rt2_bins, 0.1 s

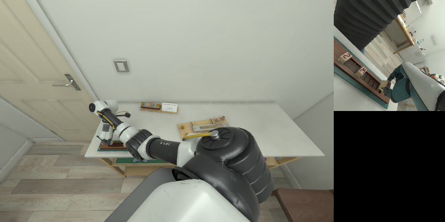R 522 -43 81, 18 19 -97, -71 71 0, 7, tips 15 32 124, 15 64 125, 7 45 63, -10 42 56, -22 41 51. Base. Head -46 48. Camera 50 -58 720, 46 -47 -75, -72 -70 0

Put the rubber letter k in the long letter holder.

0 127 128 128 128 128 128 255 128 128 128 128 128 128 128 128 128 128 128 128 128 128 128 128 128 128 128 128
